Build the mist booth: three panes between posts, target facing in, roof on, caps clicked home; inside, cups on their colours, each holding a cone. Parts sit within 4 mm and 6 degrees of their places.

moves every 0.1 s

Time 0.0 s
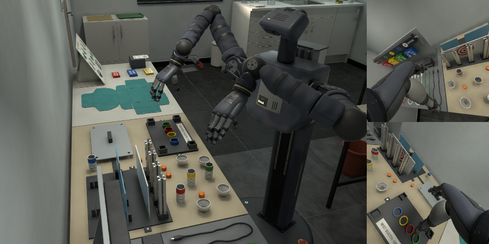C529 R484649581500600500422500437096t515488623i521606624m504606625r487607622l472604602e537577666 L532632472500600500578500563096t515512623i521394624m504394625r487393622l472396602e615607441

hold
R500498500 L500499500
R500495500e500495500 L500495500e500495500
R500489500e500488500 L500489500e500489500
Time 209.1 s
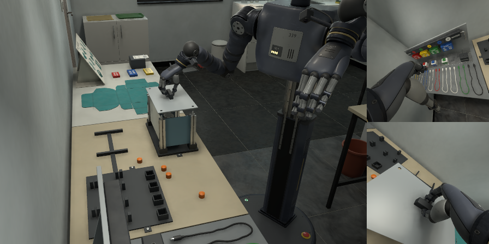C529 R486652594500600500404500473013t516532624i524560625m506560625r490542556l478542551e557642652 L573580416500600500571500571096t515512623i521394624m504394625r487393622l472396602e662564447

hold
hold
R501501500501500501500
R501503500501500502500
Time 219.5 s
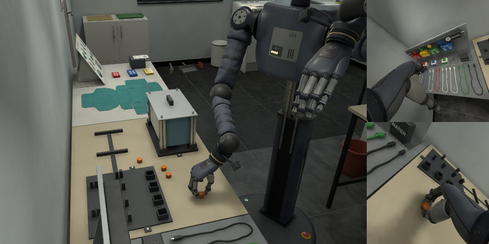C529 R519706485500600500404500472016t515531624i524562625m506561625r490540560l479539554e543644573 L573580416500600500571500571096t515512623i521394624m504394625r487393622l472396602e662564447

R500491500r500501497l500501498
R499482502
R497470508
R494461515500501500500r499501499l500501499e485501515
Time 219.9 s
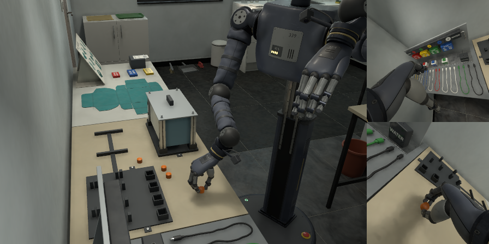C529 R519698486500600500404500472016t515531624i524562625m506561625r490541557l479540552e541644575 L573580416500600500571500571096t515512623i521394624m504394625r487393622l472396602e663564448

R490458524
R486459531501502499500t501511497i499494498m500495498r499501499l500501499
R484463537501502499500t501513497i499493498m500494498r500502499
R483466540500502500500t501514496
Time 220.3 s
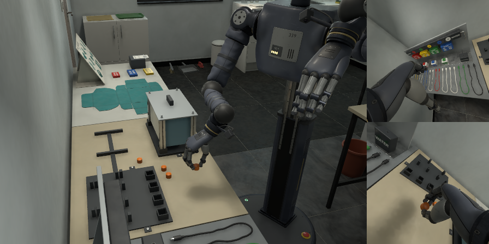C529 R513680499500600500403500475015t515531624i524562625m506560625r490542556l478542551e533645586 L573580416500600500571500571096t515512623i521394624m504394625r487393622l472396602e663564448

R482469542500503500500
R481471544501503500500t501513496e482496533
R481474545501502500500e482494535
R480476545501502500500e485494536
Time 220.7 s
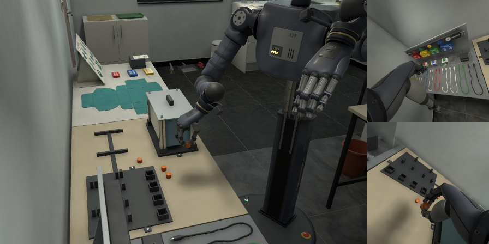C529 R505667518500600499402500478015t515531624i524562625m506560625r490543556l478542551e526644601 L573580416500600500571500571096t515512623i521394624m504394625r487393622l472396602e663564448

R480479546501503500500e487493538
R480480547500503500500e488491539
R480480548500503500500e489489541
R480481548501503500500e491486542
